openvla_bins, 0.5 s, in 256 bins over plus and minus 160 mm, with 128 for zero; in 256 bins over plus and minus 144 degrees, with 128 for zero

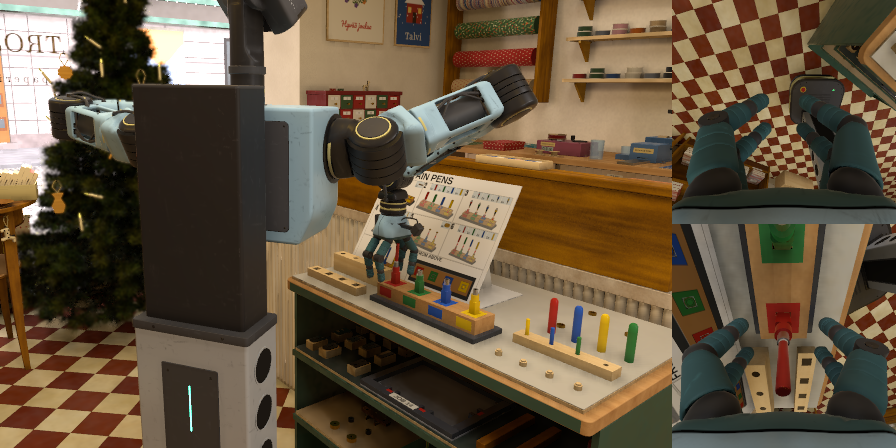R 125 107 1336, -2 97 23, -79 12 -60, 72, tips 19 -44 131, 19 44 131, -19 44 131, -19 -44 131. L -316 -56 1486, -1 97 22, 94 8 -33, 30, tips 18 23 131, 19 -23 131, -19 -23 131, -19 23 131. Base. Camera 481, 1 -97 -23

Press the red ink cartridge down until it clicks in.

127 135 131 128 128 128 166 128 128 128 128 128 128 128 128 128 128 128 128 128 128 128 128 128 128 69 128 128 128 128 128 128 128 128 128 128 128 128 128 128 128
